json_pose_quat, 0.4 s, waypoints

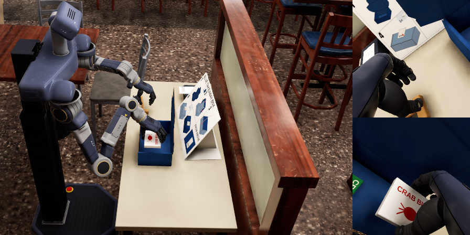R 440 -71 130, 0 -1 -100, 100 0 0, 75, tips 15 2 125, 21 91 125, 4 92 125, -12 93 121, -27 89 109. L 397 248 109, 0 0 -100, -100 -7 0, 35, tips 15 -22 125, 21 -72 125, 4 -72 126, -13 -72 122, -28 -74 109. Base. Camera 433 -1497 1362, 6 79 -61, 100 -3 7
{"right": {"position": [0.440, -0.071, 0.130], "rotation": [0.002, 0.707, 0.707, -0.003], "gripper": 0.075, "thumb": [0.015, 0.002, 0.125], "index": [0.021, 0.091, 0.125], "middle": [0.004, 0.092, 0.125], "ring": [-0.012, 0.093, 0.121], "little": [-0.027, 0.089, 0.109]}, "left": {"position": [0.397, 0.248, 0.109], "rotation": [0.001, -0.731, 0.683, -0.001], "gripper": 0.035, "thumb": [0.015, -0.022, 0.125], "index": [0.021, -0.072, 0.125], "middle": [0.004, -0.072, 0.126], "ring": [-0.013, -0.072, 0.122], "little": [-0.028, -0.074, 0.109]}, "base": [0.000, 0.000, 0.000]}

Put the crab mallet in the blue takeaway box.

{"right": {"position": [0.442, -0.042, 0.130], "rotation": [0.000, 0.707, 0.708, -0.001], "gripper": 0.060, "thumb": [0.015, 0.015, 0.126], "index": [0.021, 0.083, 0.126], "middle": [0.004, 0.090, 0.125], "ring": [-0.012, 0.092, 0.122]}, "left": {"position": [0.378, 0.328, 0.071], "rotation": [-0.001, -0.740, 0.672, -0.002], "gripper": 0.033, "index": [0.021, -0.070, 0.125], "middle": [0.004, -0.071, 0.126], "ring": [-0.013, -0.071, 0.122], "little": [-0.028, -0.073, 0.109]}}
